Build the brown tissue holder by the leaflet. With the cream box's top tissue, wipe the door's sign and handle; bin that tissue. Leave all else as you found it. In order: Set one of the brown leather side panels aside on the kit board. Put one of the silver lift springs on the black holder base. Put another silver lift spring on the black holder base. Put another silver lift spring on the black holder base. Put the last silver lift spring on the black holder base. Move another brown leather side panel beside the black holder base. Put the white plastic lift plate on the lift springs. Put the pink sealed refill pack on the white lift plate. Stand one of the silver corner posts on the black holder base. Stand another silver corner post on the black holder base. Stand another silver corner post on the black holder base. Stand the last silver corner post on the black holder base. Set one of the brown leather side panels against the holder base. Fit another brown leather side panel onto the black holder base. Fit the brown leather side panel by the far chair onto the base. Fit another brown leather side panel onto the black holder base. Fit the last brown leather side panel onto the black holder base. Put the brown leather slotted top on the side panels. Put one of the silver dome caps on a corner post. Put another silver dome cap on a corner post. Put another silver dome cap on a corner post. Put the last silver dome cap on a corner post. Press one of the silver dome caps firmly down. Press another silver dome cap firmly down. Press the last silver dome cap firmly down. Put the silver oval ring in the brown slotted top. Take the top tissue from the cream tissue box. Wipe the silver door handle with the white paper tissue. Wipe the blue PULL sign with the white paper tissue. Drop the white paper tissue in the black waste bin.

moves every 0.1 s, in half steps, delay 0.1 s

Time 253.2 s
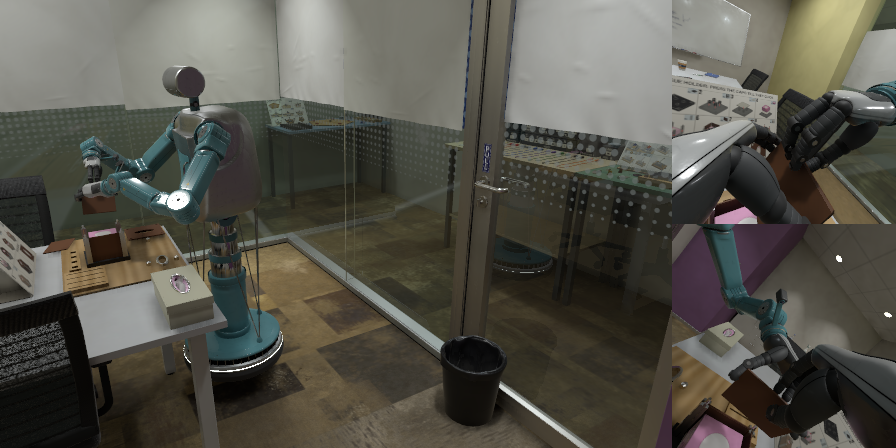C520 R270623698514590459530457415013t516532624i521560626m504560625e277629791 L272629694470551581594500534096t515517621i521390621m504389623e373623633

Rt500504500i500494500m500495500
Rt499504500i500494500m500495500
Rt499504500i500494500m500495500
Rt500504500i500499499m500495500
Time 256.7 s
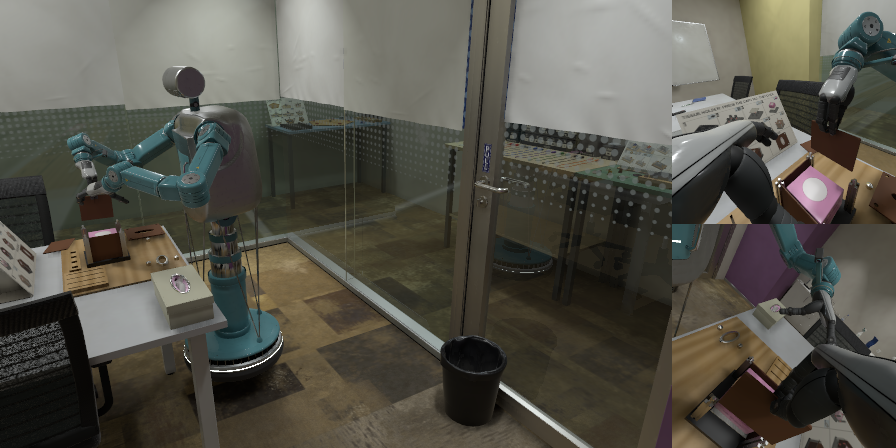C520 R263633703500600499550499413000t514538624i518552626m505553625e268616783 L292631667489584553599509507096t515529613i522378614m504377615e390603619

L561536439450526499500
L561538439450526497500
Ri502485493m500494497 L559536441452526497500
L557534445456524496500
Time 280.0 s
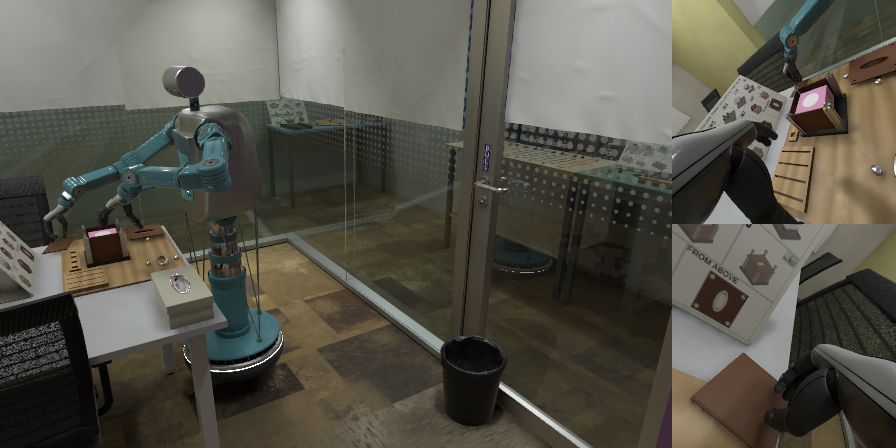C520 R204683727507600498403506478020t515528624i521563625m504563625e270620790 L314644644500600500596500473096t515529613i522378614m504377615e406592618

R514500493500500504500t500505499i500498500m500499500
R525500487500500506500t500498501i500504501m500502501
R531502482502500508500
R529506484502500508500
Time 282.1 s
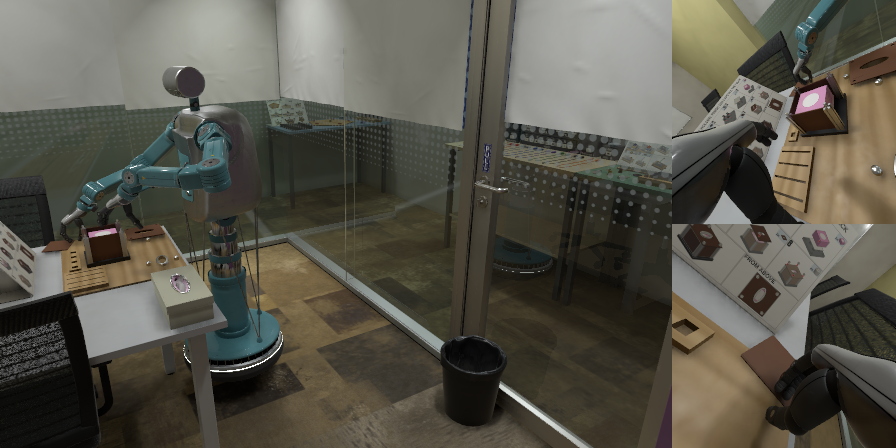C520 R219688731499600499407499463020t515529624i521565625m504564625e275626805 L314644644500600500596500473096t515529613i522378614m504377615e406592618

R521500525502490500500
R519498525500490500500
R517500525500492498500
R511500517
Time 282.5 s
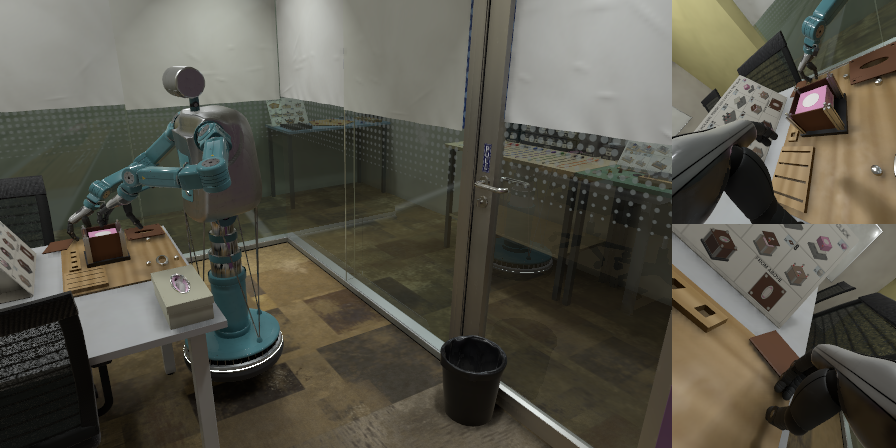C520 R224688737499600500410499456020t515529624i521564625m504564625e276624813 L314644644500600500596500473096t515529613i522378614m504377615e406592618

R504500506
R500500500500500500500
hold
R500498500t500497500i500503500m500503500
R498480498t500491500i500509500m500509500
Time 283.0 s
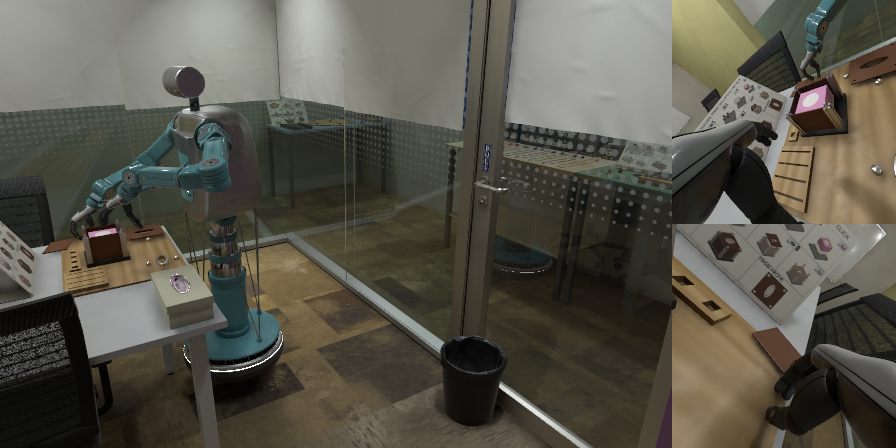C520 R225688739500600500411500455020t515529624i521564625m504564625e276624816 L314644644500600500596500473096t515529613i522378614m504377615e406592618

R496464492500502500500t500486500i500514500m500514500
R487468479500504498500t500483500i500517500m500517500
R480484467502508496500t500482500i500517500m500518500
R476496459502510496500t500482500i500518500m500518500
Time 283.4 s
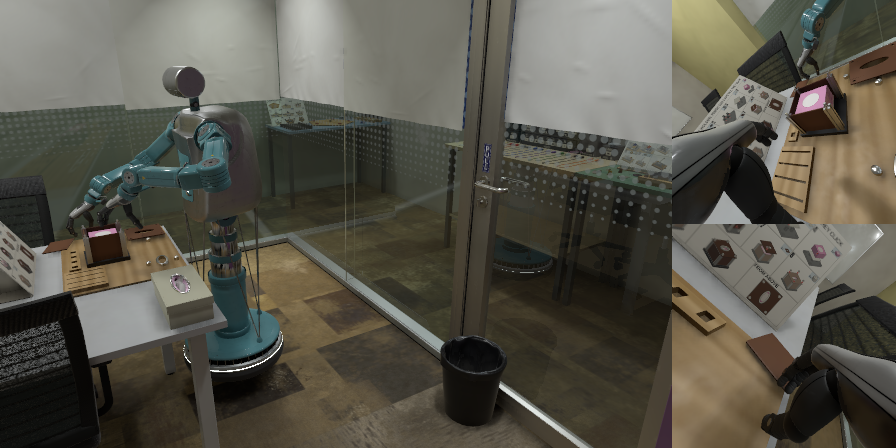C520 R224683737500600500410500456046t515516624i521578626m504578626e275622814 L314644644500600500596500473096t515529613i522378614m504377615e406592618

R476500459502512496500t500483500i500516500m500518500
R476502459502512498500t500483498i500517498m500517499
R476502459502510498500t500483495i500517495m500517496
R476502459502510498500t500484494i500515494m500515495
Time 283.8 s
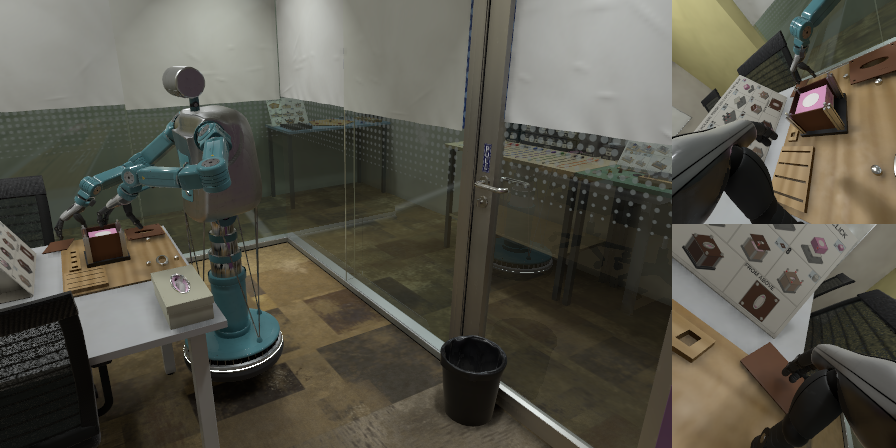C520 R219683727504600501407504465096t515492624i521603625m504603625e272623799 L314644644500600500596500473096t515529613i522378614m504377615e406592618

R474502459500512498500
R474502459500512496500
R476502459502510496500i500501499m500501499
R476502459502510498500
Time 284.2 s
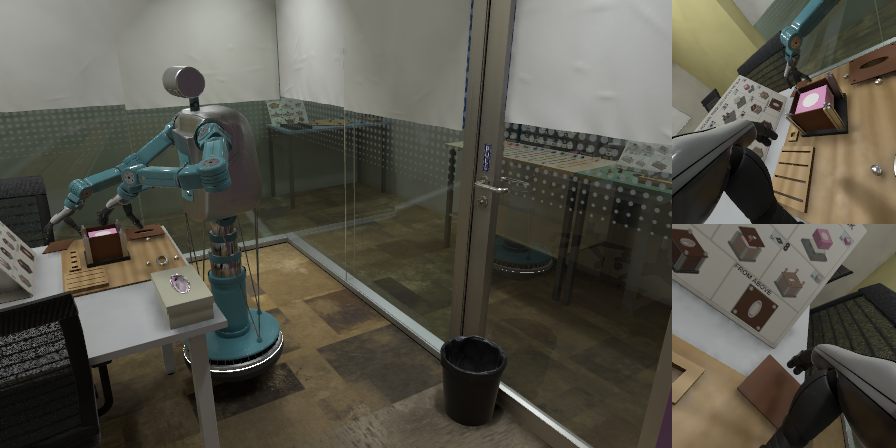C520 R214683720506600501404507471096t515479618i521615620m504615621e271622788 L314644644500600500596500473096t515529613i522378614m504377615e406592618

R478502463500510498500
R485500479500506500500
hold
R500500500
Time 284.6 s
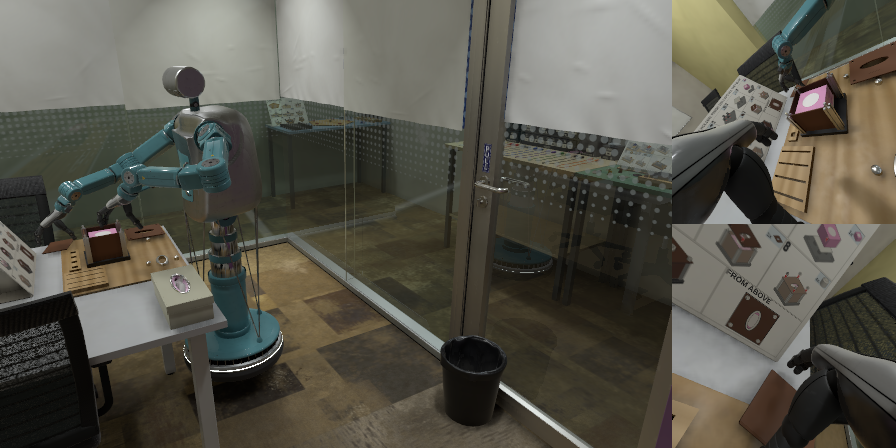C520 R210683713509600502403509478096t515478618i521614619m504615620e272618776 L314644644500600500596500473096t515529613i522378614m504377615e406592618

hold
hold
hold
R500518500
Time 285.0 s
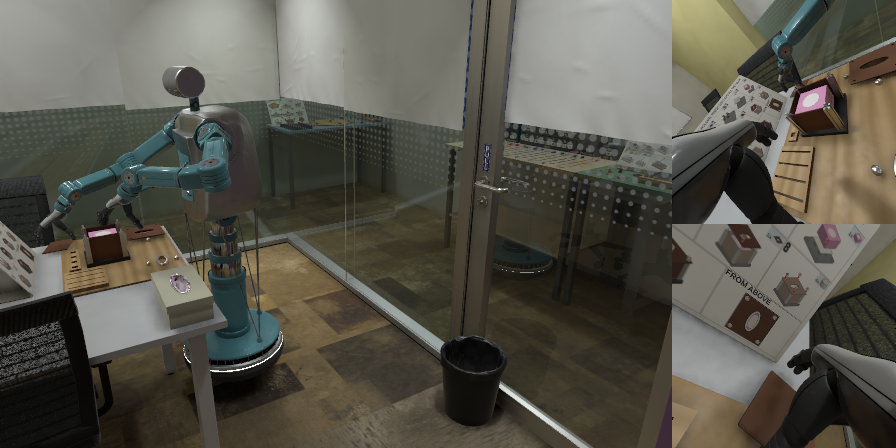C520 R210683712508600502403508478096t515478618i521614619m504615620e272618776 L314644644500600500596500473096t515529613i522378614m504377615e406592618

R500534500
R500536500
R502528500
R504516502
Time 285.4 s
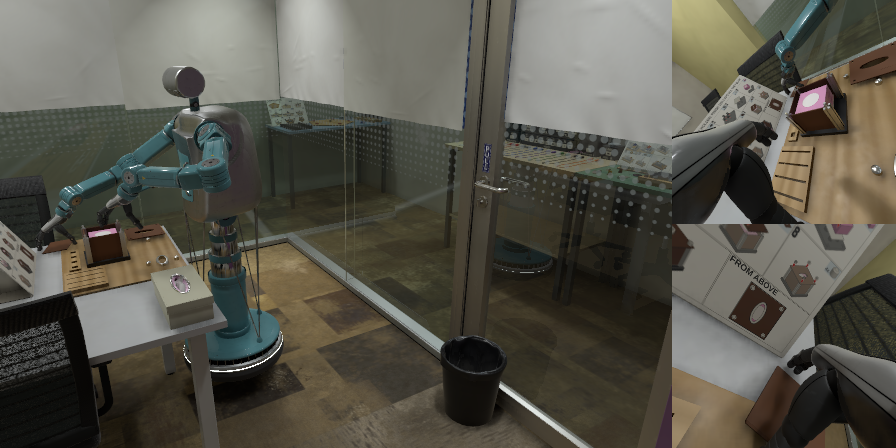C520 R210690713508600502403508477096t515478618i521614619m504615620e274620772 L314644644500600500596500473096t515529613i522378614m504377615e406592618

R508506502500498500500
R514500505500490500500
R519500509500480500500e492508540
R519500513500476500500
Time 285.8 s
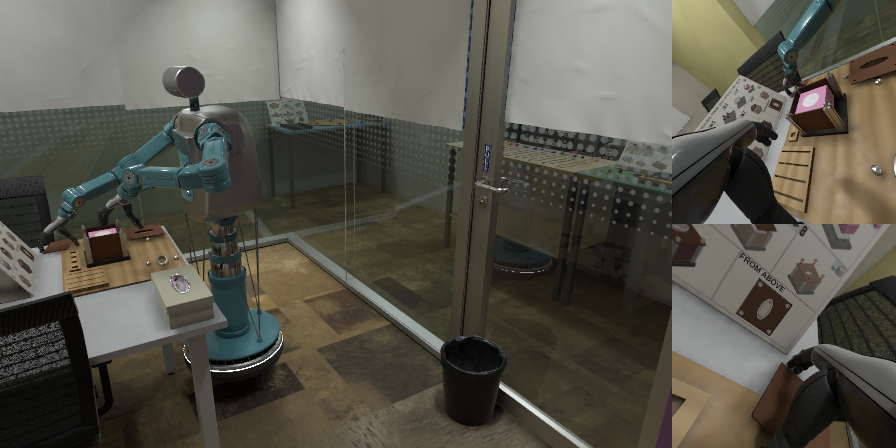C520 R212691713508600502404508473096t515478618i521614619m504615620e274621775 L314644644500600500596500473096t515529613i522378614m504377615e406592618

R519500513500476498500
R519500511500476498500
R517500513500474500500
R517500515500474500500
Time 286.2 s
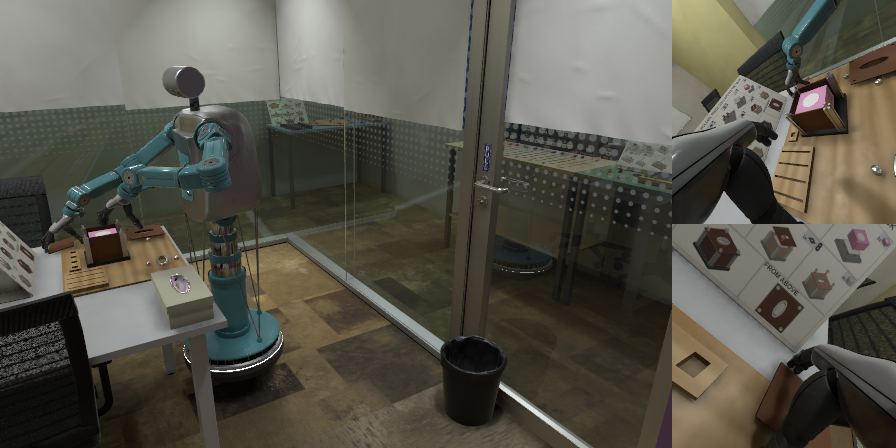C520 R216691716507600504411508456096t515478618i521615619m504615620e272622784 L314644644500600500596500473096t515529613i522378614m504377615e406592618

R517500515500474498500
R517500515500476498500
R515500515500476500500
R513500517500476500500
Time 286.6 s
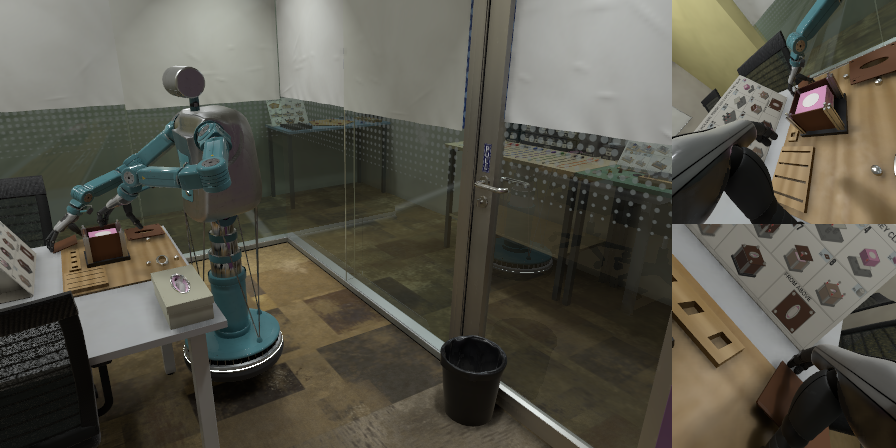C520 R220691720506600505422508438096t515478618i521615619m504615620e272623793 L314644644500600500596500473096t515529613i522378614m504377615e406592618

R513500517500476498500
R509502512500484498500
hold
hold
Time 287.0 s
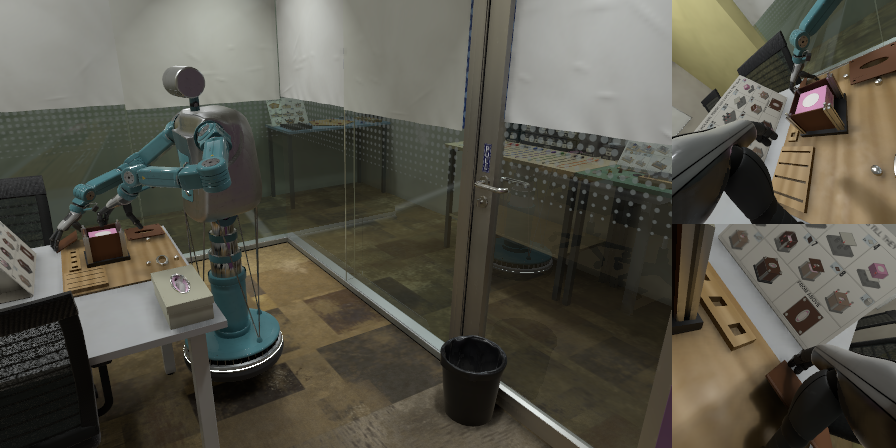C520 R221690722506600506430508429096t515478618i521616618m504615620e271622797 L314644644500600500596500473096t515529613i522378614m504377615e406592618

R498502506
R495502510i500498501
R493502514
R493500514
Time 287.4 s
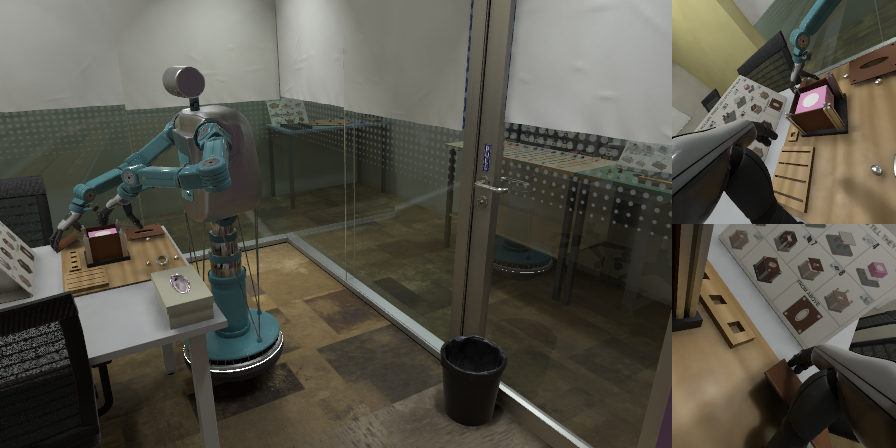C520 R220691723506600506430508429096t515478618i521616618m504616620e271622798 L314644644500600500596500473096t515529613i522378614m504377615e406592618

R493500514i500497501
R493502512
R494502508
Ri499497501
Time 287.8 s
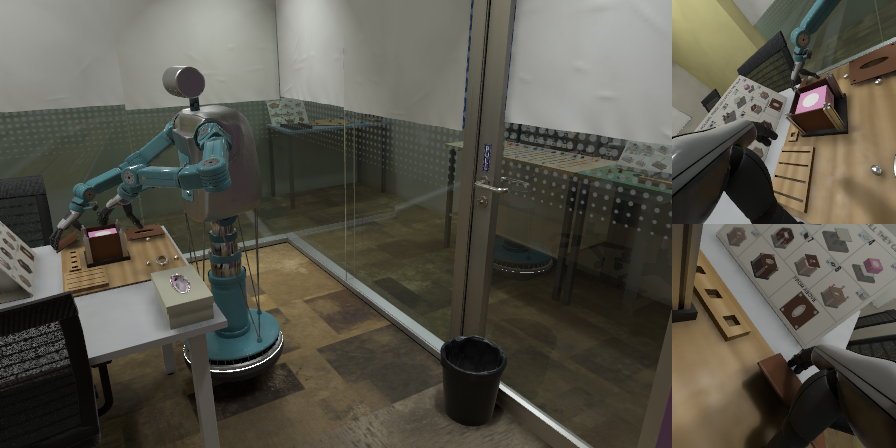C520 R219690726506600506430508429096t515478618i522615618m504616620e271622799 L314644644500600500596500473096t515529613i522378614m504377615e406592618

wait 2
R500498500
R498496500
R498494500
R498492498i499498501
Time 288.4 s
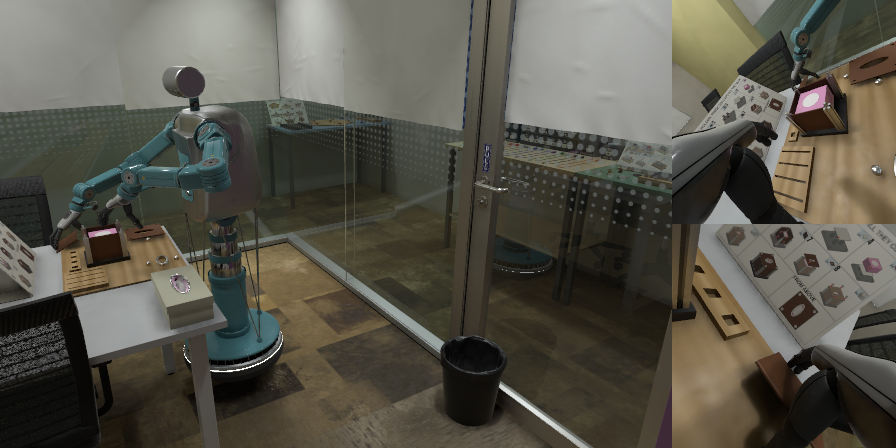C520 R219690726506600506430508429096t515478618i521614619m504615620e271621799 L314644644500600500596500473096t515529613i522378614m504377615e406592618

R498492498
R498492498
R496488498
R498484498
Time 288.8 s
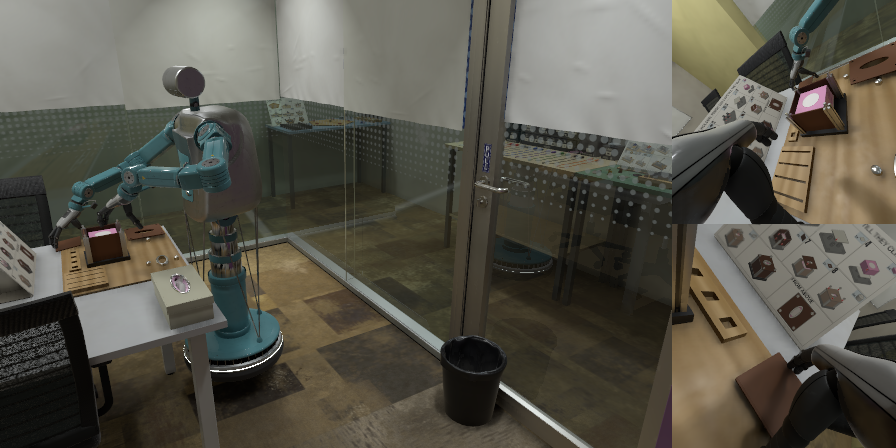C520 R218688726506600506430508429096t515478618i520613620m504615620e270621799 L314644644500600500596500473096t515529613i522378614m504377615e406592618

R510482495500502500500i501502500
R522482491500504500500
R536488490500506500500e501500512
R545494487500506500500i500500499
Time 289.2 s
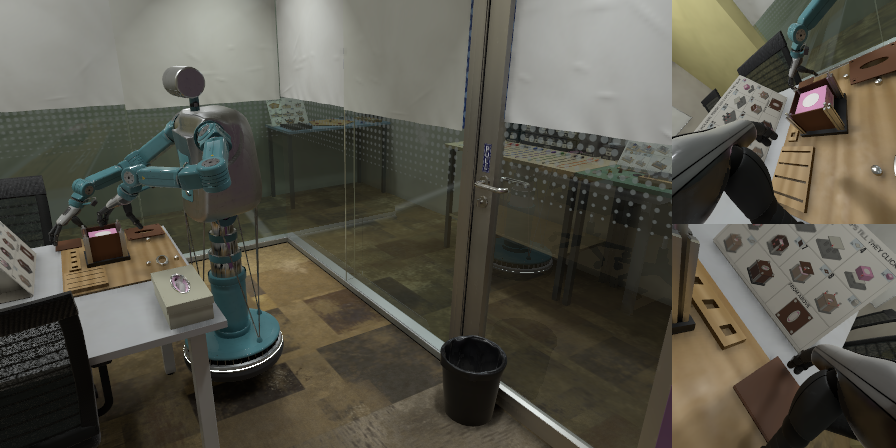C520 R221684724506600506428508431096t515478618i521615620m504615620e270620801 L314644644500600500596500473096t515529613i522378614m504377615e406592618

R549498487500506500500
R549500487500508500500
R549498485500508500500i500501500
R549500485500508498500
